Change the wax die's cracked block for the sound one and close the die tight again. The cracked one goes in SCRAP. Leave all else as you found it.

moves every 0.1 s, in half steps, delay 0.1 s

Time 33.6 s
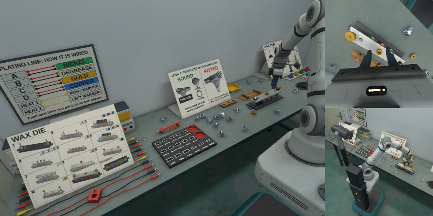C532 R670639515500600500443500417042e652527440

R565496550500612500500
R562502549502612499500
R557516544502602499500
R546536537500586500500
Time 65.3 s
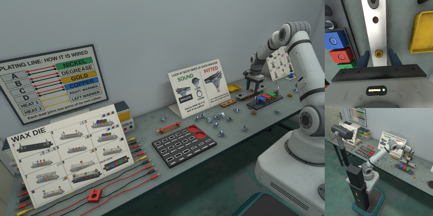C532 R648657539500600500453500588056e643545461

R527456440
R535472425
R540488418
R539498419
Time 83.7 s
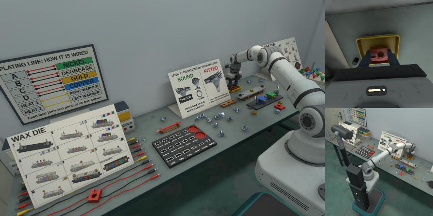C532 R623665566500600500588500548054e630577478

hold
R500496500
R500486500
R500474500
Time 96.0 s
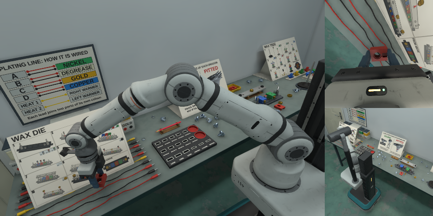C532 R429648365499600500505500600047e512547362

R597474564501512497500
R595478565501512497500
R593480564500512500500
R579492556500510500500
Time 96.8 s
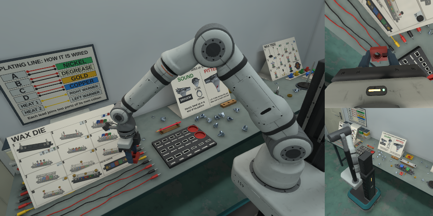C532 R456644384500600500517500599047e530530371

hold
R502500504
B495500498
B486500491
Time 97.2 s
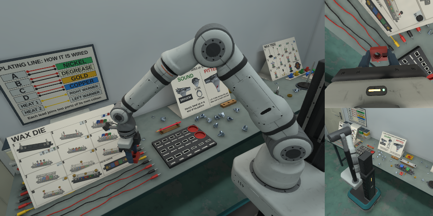C532 R457645385500600500517500599047e531530371

B476500481
R504496503500502500500 B467501469
B459501458
R500498504 B451501450
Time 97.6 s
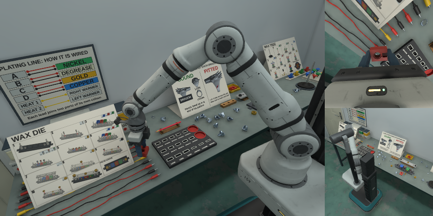C532 R470644397500600500523500597047e543530380

B445501444
B441501437
B439501430
R500500500 B439502425
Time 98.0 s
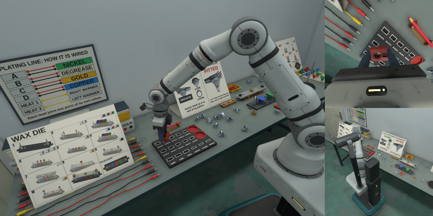C532 R496644420500600500533500594047e567530395

B441502423
R501500502 B445502422
B449504424
B455504431
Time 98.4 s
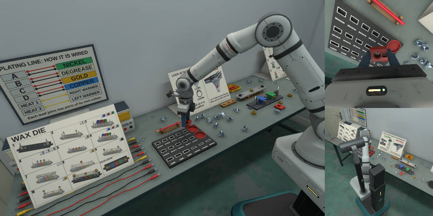C532 R526644443500600500545500589047e592530409

R499498498 B464503440
B473504452
B482504464
R498500496
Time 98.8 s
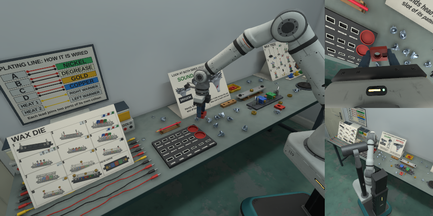C532 R545644458500600500554500584047e607530417

hold
hold
R501498497
hold
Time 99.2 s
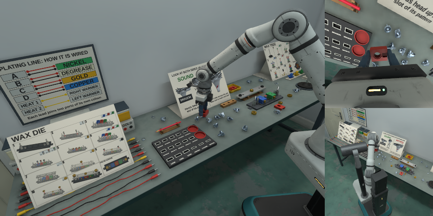C532 R546644460500600500555500583047e608530418

hold
hold
hold
R526496511500512500500 B500500500
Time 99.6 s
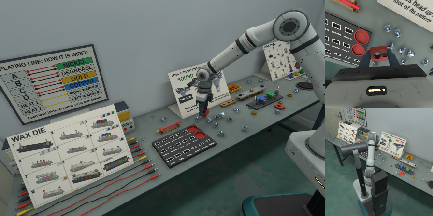C532 R546644460500600500555500583047e608530418

R553494524500526500500
R582494536500540500500
R597496544500548500500
R604500547500552500500
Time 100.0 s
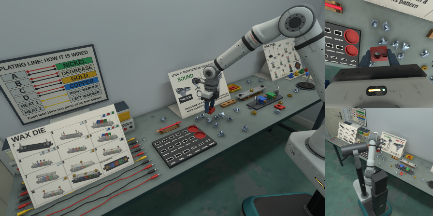C532 R560644466500600500574500567047e616526420

R605500549500554500500
R604498547500554500500
R606498546499552498500
R606498546501552497500
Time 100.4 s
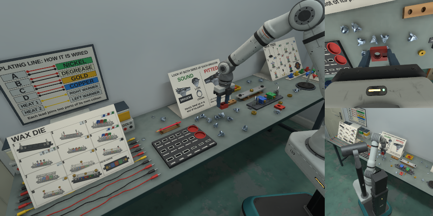C532 R581643477499600500594501534047e627523423

R605500549501552497500
R604500547500552500500
R605498549500552500500
R606498546502552499500
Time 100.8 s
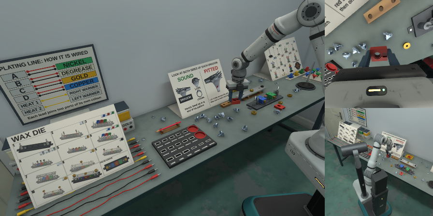C532 R603643487499600500600501498047e636521427

R606498546501552497500
R604500547499552498500
R605500549500552500500
R604500547500552500500
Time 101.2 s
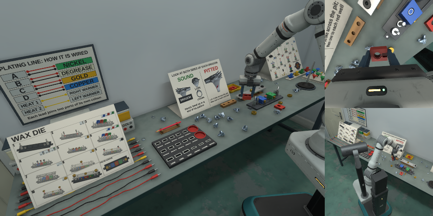C532 R624644497500600499592500461047e645522432

R604498547502552499500
R605498549501554497500
R604502547499554498500
R604510547500552500500
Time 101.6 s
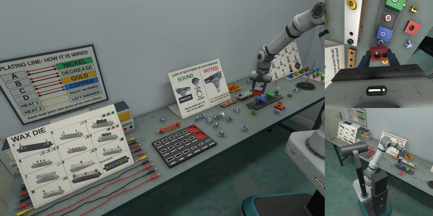C532 R645644507500600499571500429047e654524437

R598520545502548499500
R577536534502538499500
R550546521502524499500
R522538511502512499500
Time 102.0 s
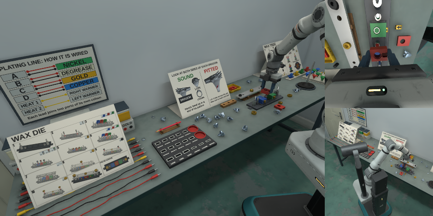C532 R661650514500600500549500413047e661529445

R506520503
R500506500
hold
hold
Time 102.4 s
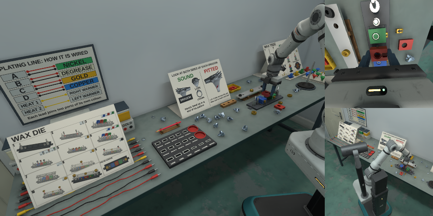C532 R662653515500600501547500412047e661530447

hold
R500502500
R500506500
R501510502
R500510500
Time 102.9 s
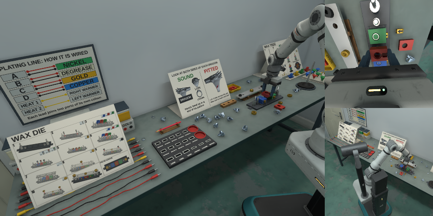C532 R662654515500600500548500412047e661531447

R500510500
R500512500
R500512500
R500512500
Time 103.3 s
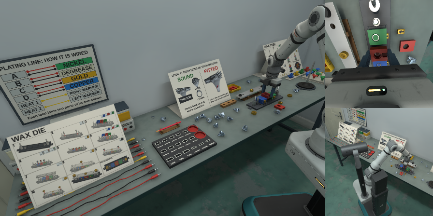C532 R662657515500600500548500412047e661532449

R500510500
R500512500498500501500
R500512500
R500510500
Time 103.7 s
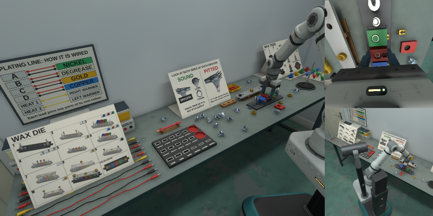C532 R662659515500600500548500412047e661533450

R500510500
R500512500
R500512500
R499510498
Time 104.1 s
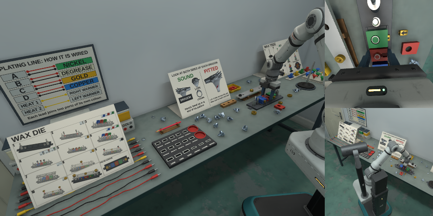C532 R662662515500600500548500412047e661535452

R499510498
R500512500
R501510502
R501512502
